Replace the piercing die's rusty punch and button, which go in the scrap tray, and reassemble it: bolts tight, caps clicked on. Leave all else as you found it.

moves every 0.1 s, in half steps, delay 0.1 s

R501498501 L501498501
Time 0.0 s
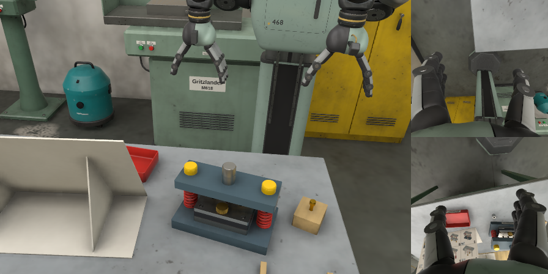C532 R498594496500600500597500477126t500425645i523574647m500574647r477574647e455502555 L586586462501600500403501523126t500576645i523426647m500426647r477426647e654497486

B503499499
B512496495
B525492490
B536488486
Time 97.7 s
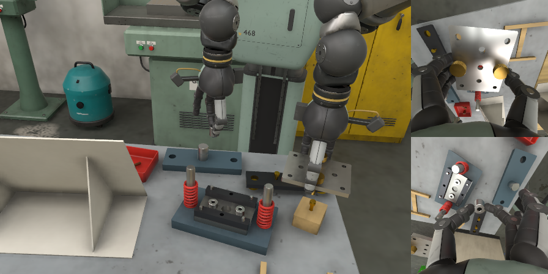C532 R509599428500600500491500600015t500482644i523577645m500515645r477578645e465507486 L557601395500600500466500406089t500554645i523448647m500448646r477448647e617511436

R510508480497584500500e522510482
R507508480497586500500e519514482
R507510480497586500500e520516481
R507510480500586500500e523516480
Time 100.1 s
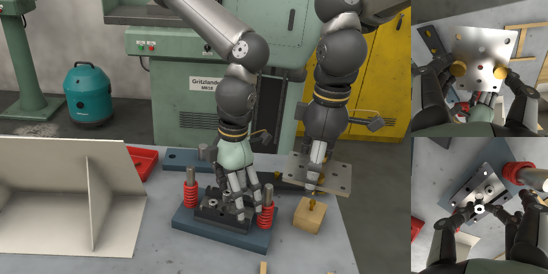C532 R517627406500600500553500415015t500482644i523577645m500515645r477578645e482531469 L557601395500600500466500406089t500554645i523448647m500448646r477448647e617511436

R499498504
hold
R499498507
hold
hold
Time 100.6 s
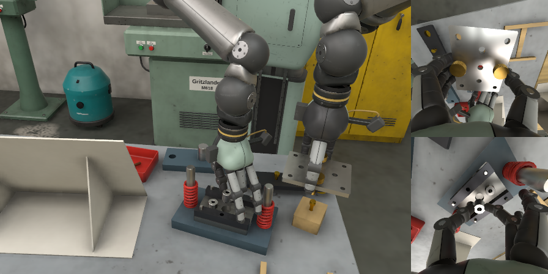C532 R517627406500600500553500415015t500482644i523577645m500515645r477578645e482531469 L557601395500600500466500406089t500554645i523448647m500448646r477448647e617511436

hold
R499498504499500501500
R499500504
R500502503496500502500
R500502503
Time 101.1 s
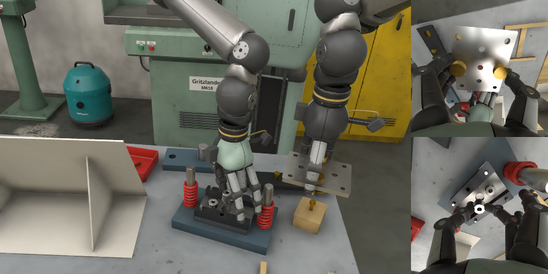C532 R517628406499600499553499415015t500482644i523577645m500515645r477578645e482531469 L557601395500600500466500406089t500554645i523448647m500448646r477448647e617511436

R500504506497500500500
R499506504
R499508504
R499508504
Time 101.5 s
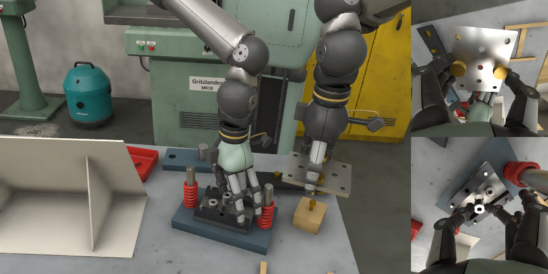C532 R517630406499600498553498415015t500482644i523577645m500515645r477578645e481532469 L557601395500600500466500406089t500554645i523448647m500448646r477448647e617511436

R499508504
R499508504
R499508504
R499508504
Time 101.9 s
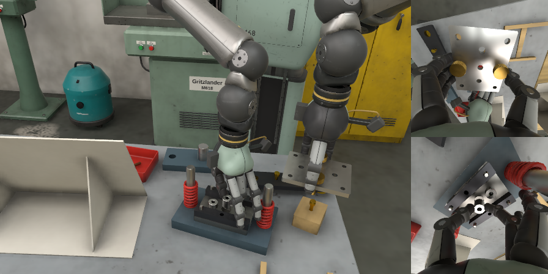C532 R517632406499600498553499415015t500482644i523577645m500515645r477578645e481533469 L557601395500600500466500406089t500554645i523448647m500448646r477448647e617511436

R497508503
R499508504
R499508504
R499508504
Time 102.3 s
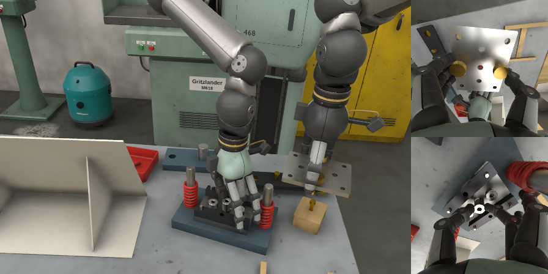C532 R517634406499600498553499415015t500482644i523577645m500515645r477578645e481535468 L557601395500600500466500406089t500554645i523448647m500448646r477448647e617511436

R499508504
R499508504
R499506504
hold
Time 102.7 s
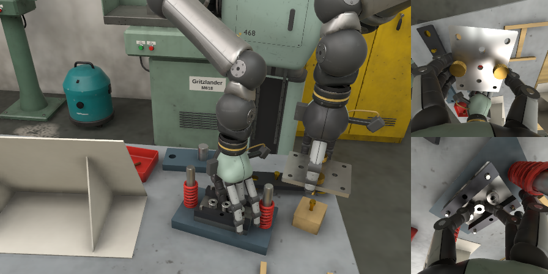C532 R517637406499600498553499415015t500482644i523577645m500515645r477578645e481536468 L557601395500600500466500406089t500554645i523448647m500448646r477448647e617511436

hold
R500498503t500509497m500486495
R500496503t500502499m500497499
Rt500499500m500501500
hold
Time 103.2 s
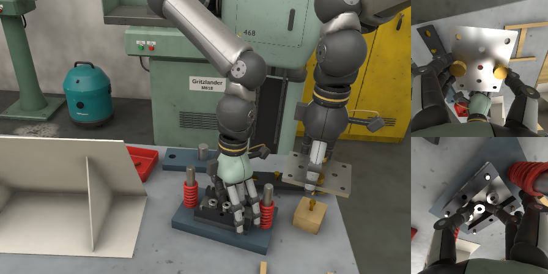C532 R517636406499600498553499415018t500481644i523577645m500517646r477578645e481536468 L557601395500600500466500406089t500554645i523448647m500448646r477448647e617511436

Rt500499500
R499494504t500499500m500500499
R499474504t500497500i500503499m500502500r500503499
R499448504m500503500
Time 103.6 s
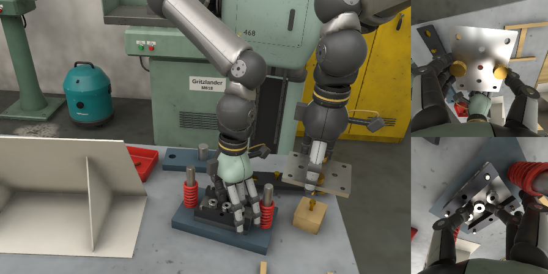C532 R517634406499600498553498415021t500480644i523578645m500518646r477579645e481535468 L557601395500600500466500406089t500554645i523448647m500448646r477448647e617511436

R499422504i500508496r500507496
R499406507500498500500i500515492r500514492e508446512
R495402517501486501500t500499500i500516490m500501500r500515491e504436520
R493410532501468501500i500514490m500501501r500514490
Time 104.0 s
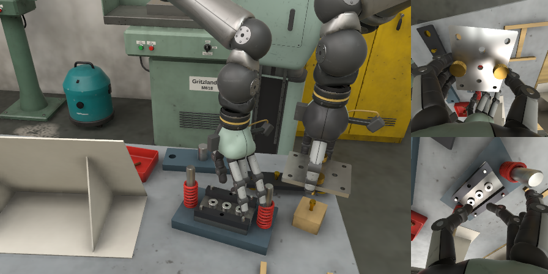C532 R517616407499600497557499418025t500478644i523592638m500521646r477592637e480523472 L557601395500600500466500406089t500554645i523448647m500448646r477448647e617511436

R491448551501444501500i500509493r500509493
R486482566503426503500i500507495r500506495
R485506573504418501500t500499501
R488514570504418501500r500501499e464478524
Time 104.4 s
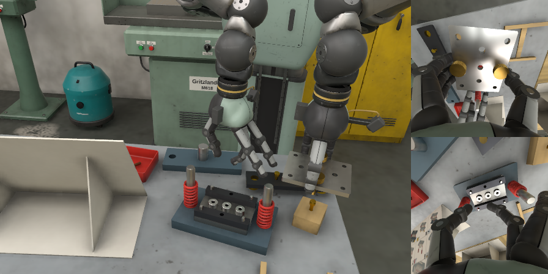C532 R515610419499600498590500456027t500477645i523602630m500522647r477601630e472514478 L557601395500600500466500406089t500554645i523448647m500448646r477448647e617511436

R488518570504418501500r500501499e470478524
R488516570503418500500r500502498e470480524 Lt500452489i500529498m500530497r500531498
R488514570503418500500e470482524
R488514570503418500500e474484523
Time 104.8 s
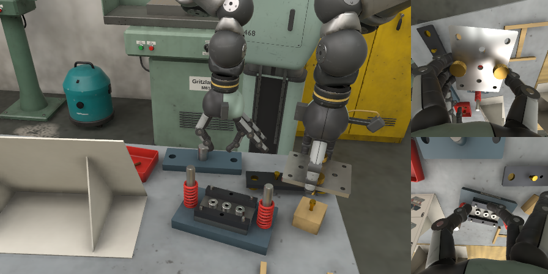C532 R513614434499600498599501517027t500476645i523602629m500522647r477601631e465509484 L557601395500600500466500406089t500555645i523448647m500448646r477448647e617511436

R488516570503420500500e476486521
R489516571504420498500r500503497e478488521
R488516570503418500500e481488521
R488516570503418500500e483488519
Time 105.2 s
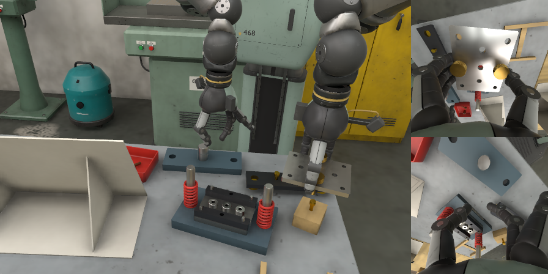C532 R510618448500600499571501570027t500476645i523602630m500522647r477601631e460505489 L557601395500600500466500406089t500555645i523448647m500448646r477448647e617511436

R488514570503416500500e484488518
R489514569503420500500e482492516
R490512561501430499500e487494515
R492510547501444499500e489496512 L496492504
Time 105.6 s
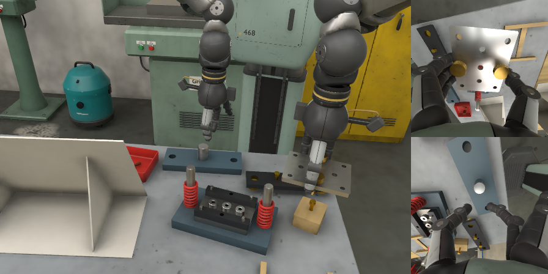C532 R508621462500600500520500598027t500476645i523602630m500522647r477601631e456503494 L556601395500600500466500406089t500555645i523448647m500448646r477448647e617511436

R494504527501468499500 L471492511
R498500511 L444492520
L418492528
L405494533
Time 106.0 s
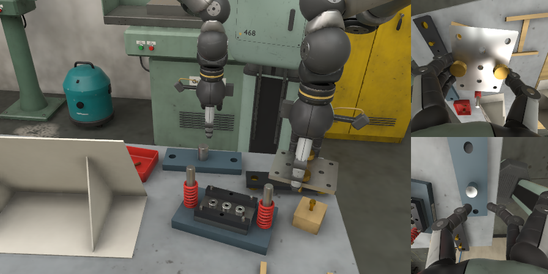C532 R507622465500600500505500600027t500476645i523602630m500522647r477601631e455502495 L546601398500600500466500406089t500555645i523448647m500448646r477448647e609512435

L398492535e411502506
L401494535e407504510
L404504535e409514512
L412522531e413524510
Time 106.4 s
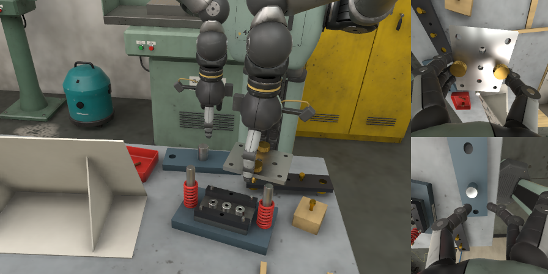C532 R507622465500600500506500600027t500476645i523602630m500522647r477601631e455502495 L524602404500600500466500406089t500555645i523448647m500448646r477448647e590513437

L437552522e435540500
L464576513e457552491
L489580506e478550488
L501562501e488538489
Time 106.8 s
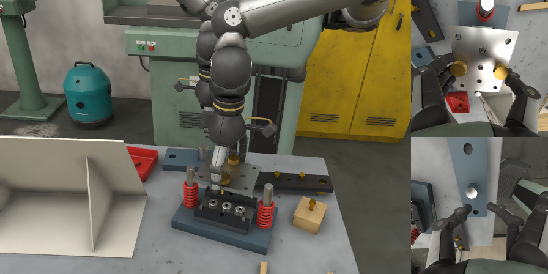C532 R507622465501600500506500600027t500476645i523602630m500522647r477601631e455502495 L514618407500600500466500406089t500555645i523448647m500448646r477448647e580523435

L506532503e494520495
hold
hold
hold
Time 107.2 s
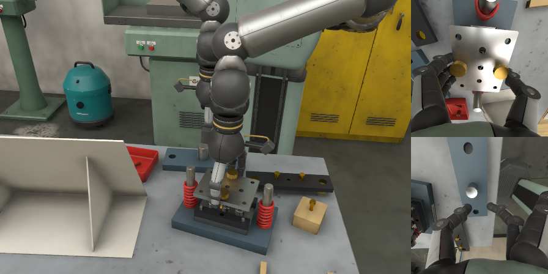C532 R507622465501600500506500600027t500476645i523602630m500522647r477601631e455502495 L514623407500600500466500406089t500555645i523448647m500448646r477448647e580525435

hold
hold
R503500500 L504494501
R504500498 L507492501
hold
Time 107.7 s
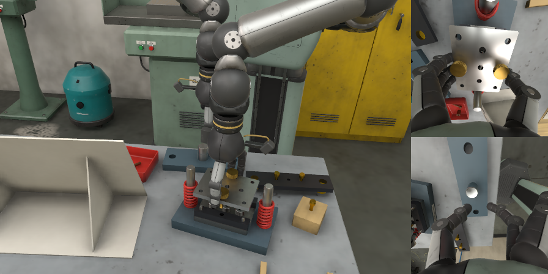C532 R507622465501600500506500600027t500476645i523602630m500522647r477601631e455503494 L514623407500600500466500406089t500555645i523448647m500448646r477448647e581525434

R503498503
hold
hold
L500494503499500499500
L500498503
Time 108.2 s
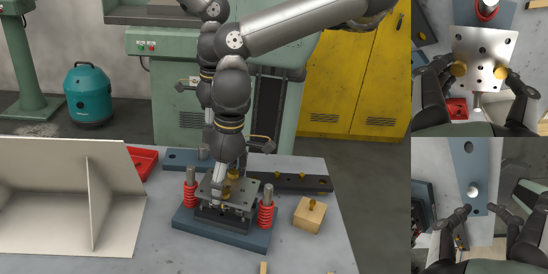C532 R507622465501600500506500600027t500476645i523602630m500522647r477601631e455503494 L515623407500600500466500406089t500555645i523448647m500448646r477448647e580525434

L500502503500500497500
L500502503
L500502503499502499500
L501502501
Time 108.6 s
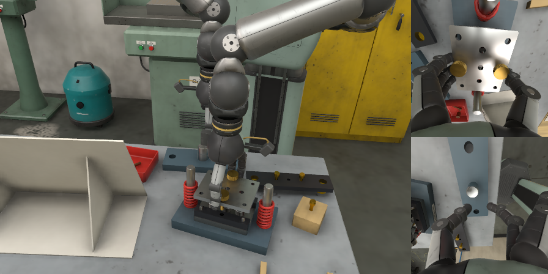C532 R507622465501600500506500600027t500476645i523602630m500522647r477601631e455503494 L514625407501600500466500406089t500555645i523448647m500448646r477448647e579526435

L503502503
L503502503
L503502503
L501504501
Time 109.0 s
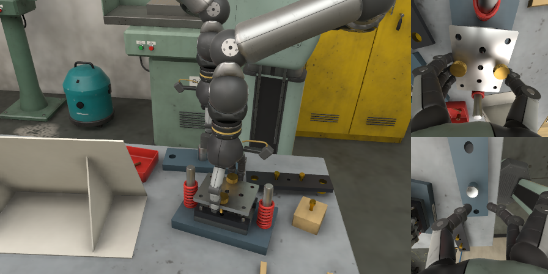C532 R507622465501600500506500600027t500476645i523602630m500522647r477601631e455503494 L514627407501600500465500406089t500555645i523448647m500448646r477448647e579528434

L501504501
L503502503
L502502504
L502502504
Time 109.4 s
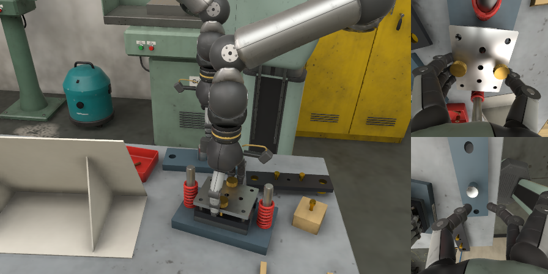C532 R507622465501600500506500600027t500476645i523602630m500522647r477601631e455503494 L514629407501600500465500406089t500555645i523448647m500448646r477448647e578529434

L503502503
L501502501
L501502501
L502502504
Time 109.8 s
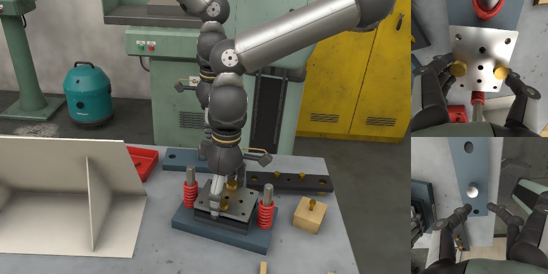C532 R507622465501600500506500600027t500476645i523602630m500522647r477601631e455503494 L514631407501600500465500406089t500555645i523448647m500448646r477448647e578530434

L502504504
L500504503
L502502504
hold
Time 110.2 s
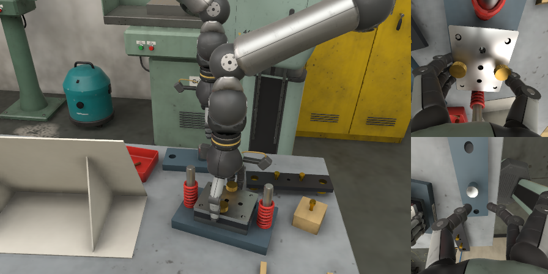C532 R507622465501600500506500600027t500476645i523602630m500522647r477601631e455503494 L514633407502600499465500406089t500555645i523448647m500448646r477448647e578531434

L501492501
hold
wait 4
L500500503t500464496i500520499m500520499r500521499
Lt500489500i500506500m500506500r500506500
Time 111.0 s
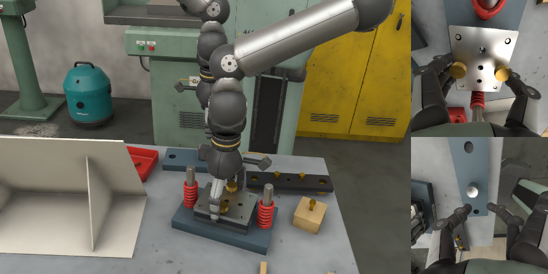C532 R507622465501600500506500600027t500476645i523602630m500522647r477601631e455503494 L514633407501600500465500406089t500555645i523448647m500448646r477448647e578532434

L502500504500500500500t500501500i500499500m500499500r500499500
hold
Li500499500m500499500r500499500
Lt500500501i500499500m500499500
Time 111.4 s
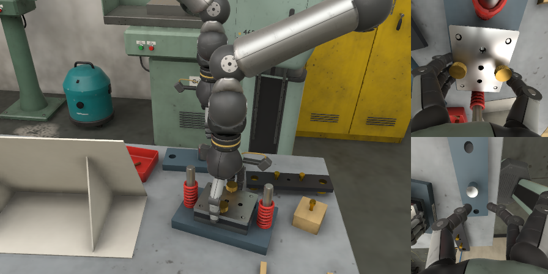C532 R507622465501600500506500600027t500476645i523602630m500522647r477601631e455503494 L514634407501600500465500406094t500558644i523446647m500446646r477446647e578532434

L501498501t500502500i500497500m500497500r500497500
L501494501t500506500i500493500m500494500r500493500
L501476501t500506500i500492500m500493500r500492500
L503456503t500503500i500495500m500496500r500495500
L509440511
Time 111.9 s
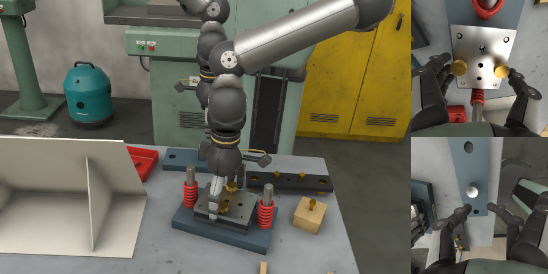C532 R507622465501600500506500600027t500476645i523602630m500522647r477601631e455503494 L514629407501600500465500406106t500564645i523439647m500440646r477439647e578529434

L517436520t500499500i500501499r500500499
L526454531500500503500r500501499
L532478539
L521492527501500501500
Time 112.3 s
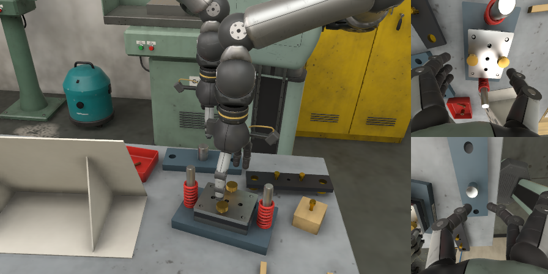C532 R507622465501600500506500600027t500476645i523602630m500522647r477601631e455503494 L519619413500600499465499406105t500563645i523440646m500440646r477440646e587522433

L509498511
hold
hold
hold
